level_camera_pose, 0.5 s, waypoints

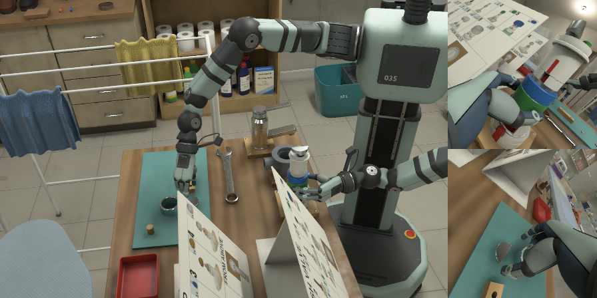R -148 882 923, 0 100 0, -25 0 -97, 40, tips 12 3 105, 12 75 105, 5 37 63, -9 34 55. L 166 858 911, -91 8 40, 40 2 91, 52, tips 16 -8 105, 20 -73 107, 6 -72 105, -9 -37 47. Base. Camera 950, -3 62 78, 100 6 0
R463721481500600500475500403040t500500500i500500500m500500500r500500500 L542715478409508540540502591052t500500500i500500500m500500500r500500500 B500500500

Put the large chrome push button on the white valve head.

R463724480501600500475501403039t500501500i500497501m501500500 L541717478409509540541500591037t499461488i498511500m498523494
